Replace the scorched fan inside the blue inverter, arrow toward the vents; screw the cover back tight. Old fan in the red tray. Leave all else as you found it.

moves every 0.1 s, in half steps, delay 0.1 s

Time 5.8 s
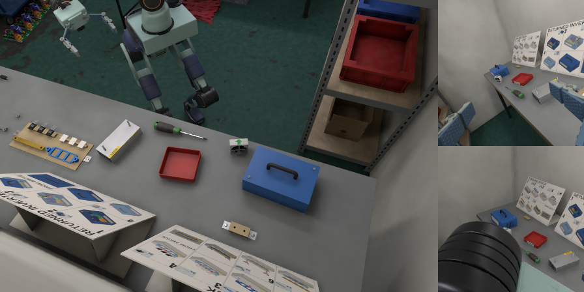C558 R385662459568521429427508432138e392583534

hold
B501501499
B503503497
B505506493
B508510490
B510513487
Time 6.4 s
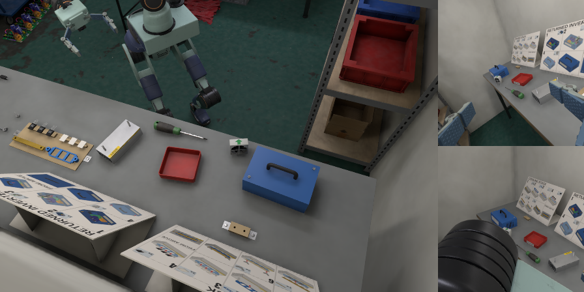C558 R386663459567521428426509433138e393583534

B513516483
B516519480
B518522478
B520524476
B522526473
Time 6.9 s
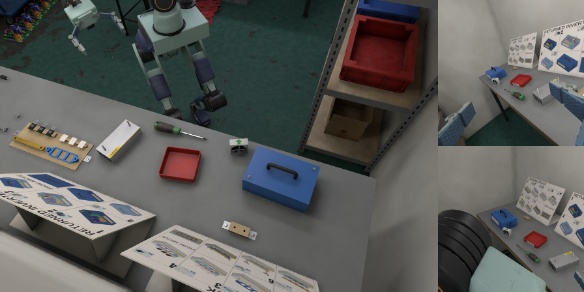C558 R392662459561521424421508439138e404583533

B524529469
B525531467
B527532466
B529534464
B530535463
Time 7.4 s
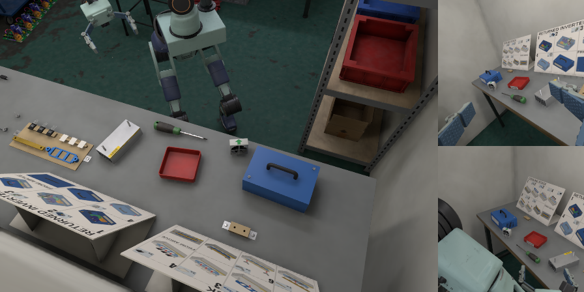C558 R403662458552521417414508449138e423583531

B531536462
B532537461
B532538460
B532537461
B532537461
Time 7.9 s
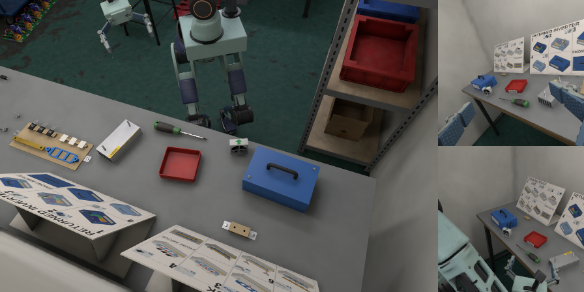C558 R416662456539521410408508462138e446583525

B532537460
B531537460
B531536462
B530536463
B528533465
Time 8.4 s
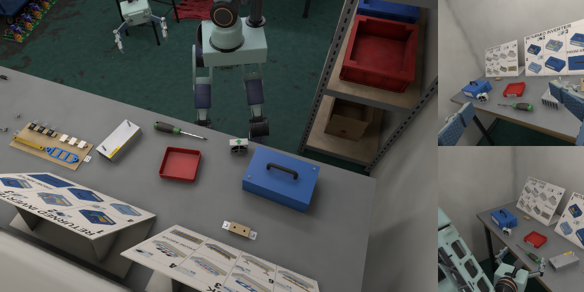C558 R428662451525521405403508477138e468583515

B527532467
B526530468
B524529469
B521526473
B520524476
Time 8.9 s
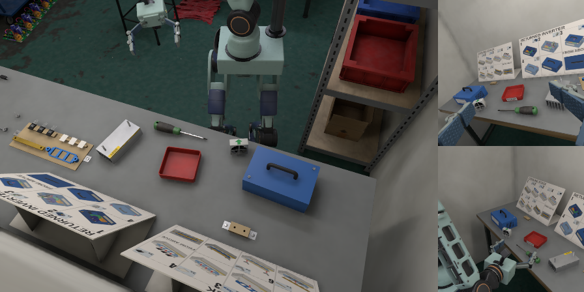C558 R437662447513521403401508489138e486583504

B518521478
B516519480
B513516483
B510513487
B507509490
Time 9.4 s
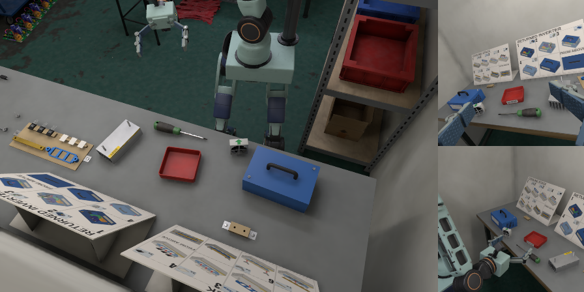C558 R443662443505521402400508496138e496583496

B505506493
B503503497
hold
hold
hold
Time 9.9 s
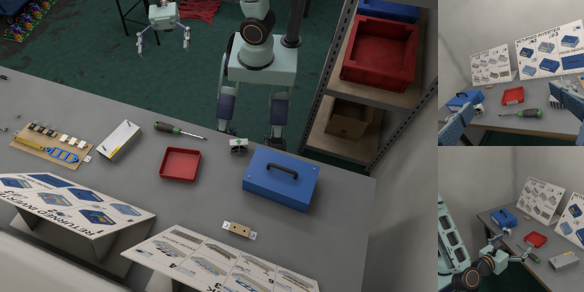C558 R444662442504521402400508498138e499583494

hold
R500498500
R500488500e500488500
R500472500e500472500
R500458500e502460499
R500452500e505456497
R500450500e505456497
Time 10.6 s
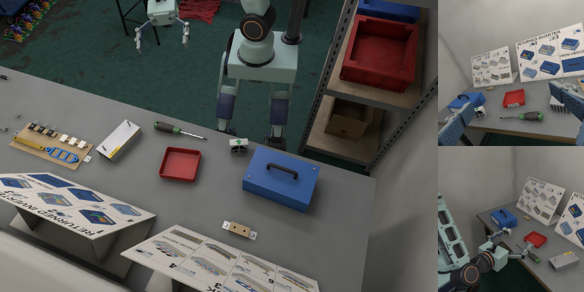C558 R444657442504521402400508498138e500578493

R500458500e500458500
R500472500e489462505
hold
hold
hold
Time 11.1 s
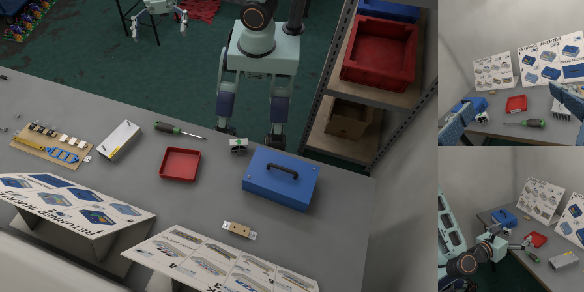C558 R444647442504521402400508498138e499568494

hold
hold
hold
R501502497500498500500
R501506493503494501500
R501512488506490504500
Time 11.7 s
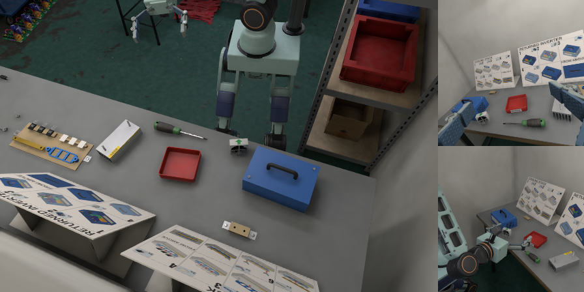C558 R444648441505521402400508497138e499568494

R501520484509484505500
R502526477512478506500e470508488
R502532472514474507500e464512480
R502540468516470510500e460514477
R503546465517466512500e456516472
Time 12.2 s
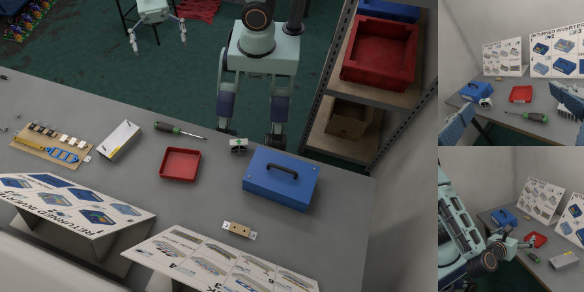C558 R445655436523532408403504478138e492570491

R502552462519462513500e454518464
R502556457520460515500e457520456
R503560454521458517500e459522446
R503560454520458519500e465524441
R500560453521456521500e469524435
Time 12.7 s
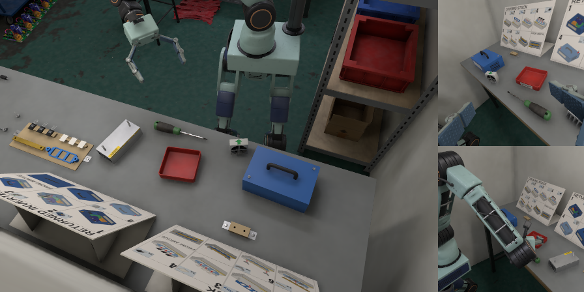C558 R445670425549552430418499442138e479576481

R500558453519458522500e476524432
R500558453517460521500e484524430
R501554455517462521500e490526432
R499546456515464522500e499522436
R500540458513468518500e503520441
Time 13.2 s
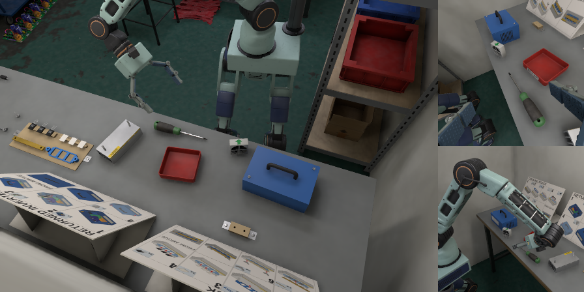C558 R445686412559572463448498414138e472584462

R501534464510472517500e505518449
R500528471507476514500e507514459
R500518478505482511500e507510468
R499512485503490507500
R498506492502496504500
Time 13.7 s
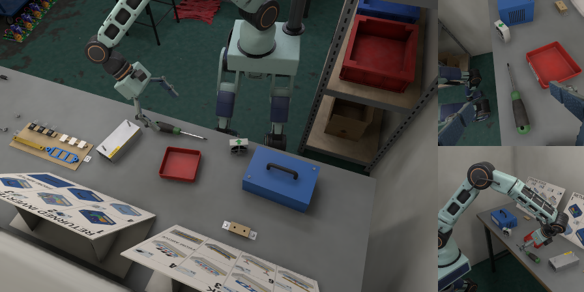C558 R445693404556581482470500405138e473589448

hold
hold
R495510503500500500460
R486522504500502500460
R477536508500502500460
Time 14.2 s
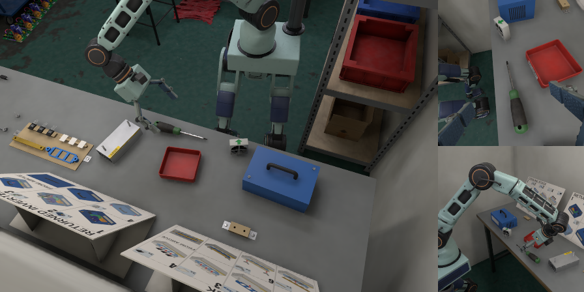C558 R444695404555582483471500404136e473590447

R474544510500502500460
R476544509500502500460
R483540506499502503460
R490532502499500503460
R496530502500500500471
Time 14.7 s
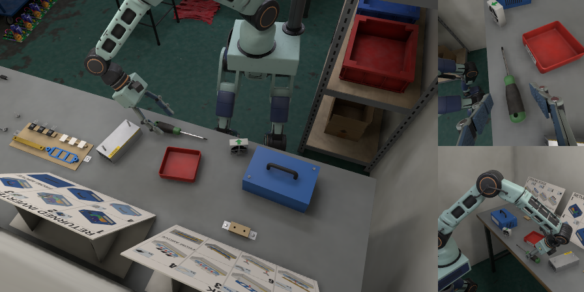C558 R438706406555582482469500405070e466596446

R497528499
R500526500
R502516499
hold
R500500500
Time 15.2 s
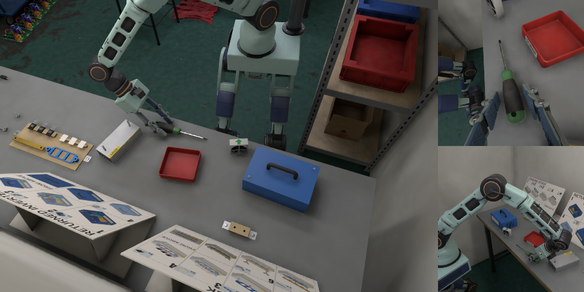C558 R438712406555582482469500405048e463600444

R498500501500500500460
R500500500500500500460
R500500500500500500460
R500500500500500500465
hold
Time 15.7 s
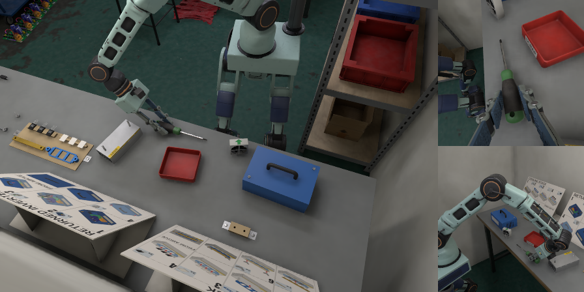C558 R438712406555582482469500405032e463600444

hold
hold
hold
R500480500
R502460499502500504500
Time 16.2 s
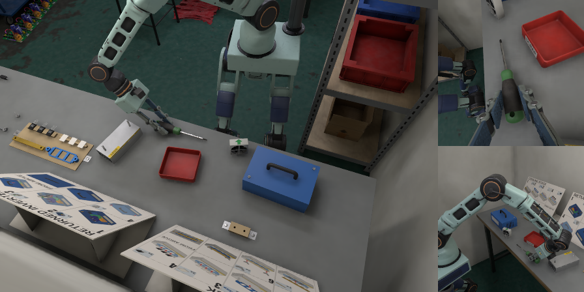C558 R438712406555582482469500405032e463600444

R506434499506500517500
R512416497511498532500
R516408497514498544500
R517412494518498551500
R517420494519498553500
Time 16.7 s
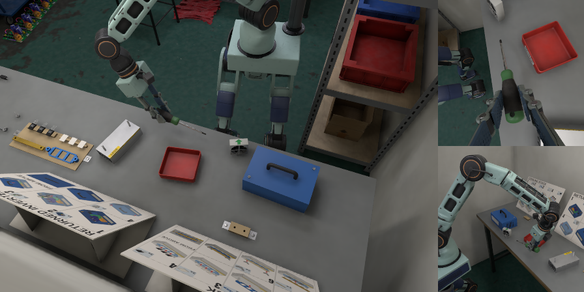C558 R440692405530595490469499405032e482583448

R520432495519498555500
R518444496519498555500
R518452496519498555500
R518464496518500556500
R517472494518500556500
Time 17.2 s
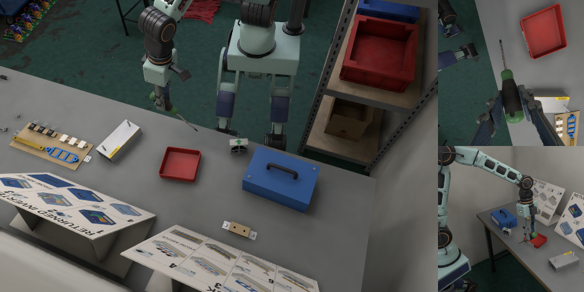C558 R445676404478597507472500404032e511569458

R517482494518498556500
R515492495517498554500
R515500495517500554500
R513508494514500549500
R509516496510498535500
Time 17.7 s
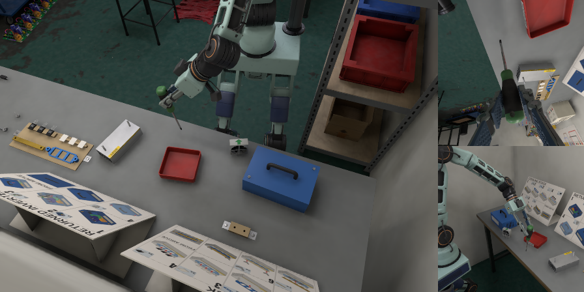C558 R450673402433572519473500404032e522569456

R506524499506500522500
R503530501502500510500
R500530500
R500518500500500500500
hold
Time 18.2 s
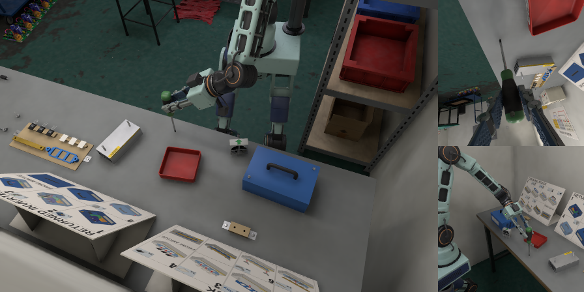C558 R451678402422559521474500404032e526573445

hold
hold
R502516499495500480500
R504514498489500463500
R506514499487500453500
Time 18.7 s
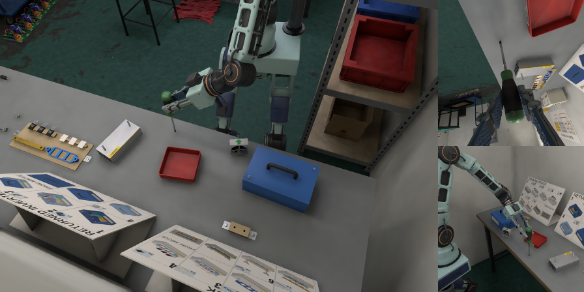C558 R451678402426564520473500404032e526573446

R507514501489500454500
R504514500489500454500
R501514502489498454500
R497514504489498454500
R495512503489500454500
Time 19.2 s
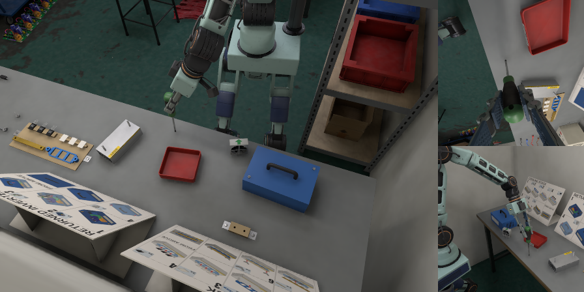C558 R452677402456589511474499403031e518568458

R495512503490500456500
R493514503489500454500
R488514503489500454500
R485514505489500459500
R490514502493500472500
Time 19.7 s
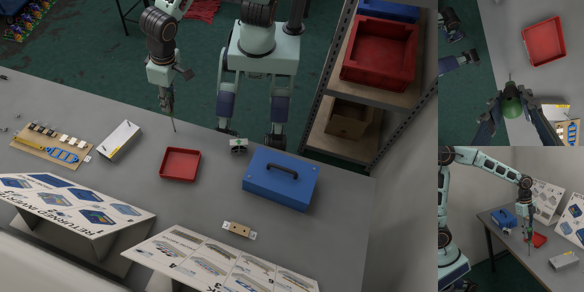C558 R448677403491600502473500404031e510569459

hold
hold
hold
R506494499
R506470499
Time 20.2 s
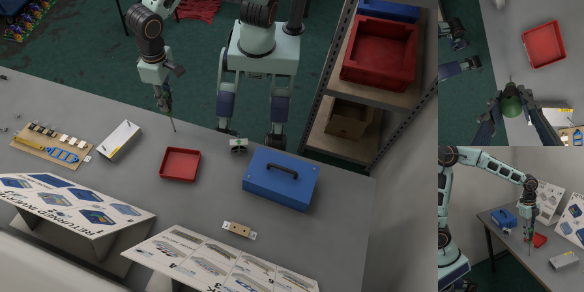C558 R447677403498600501473500404030e507570457

R501432497498510496500
R502410499499520498500
R504404498500524500500
R507408497500524500500
R518422487500524500500
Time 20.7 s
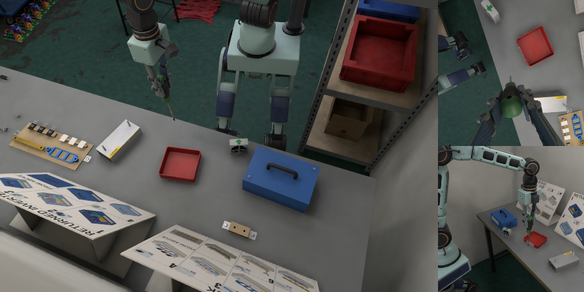C558 R448657402500600500459500409030e510568462

R534436473500526500500
R557462453500528500500
R576484437500528500500
R590496428501530497500
R592500428499530498500
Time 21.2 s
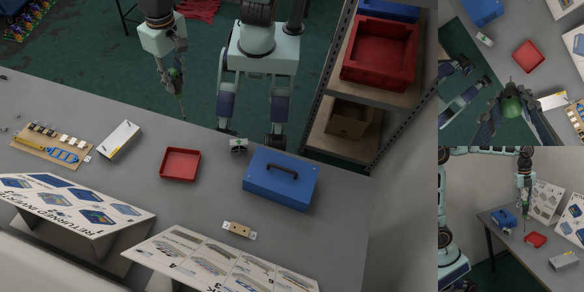C558 R463645391499600500437500422030e513567463

R596502423499530498500
R595500424499530498500
R593500425499532498500
R592500428500530500500
R591504430499528498500
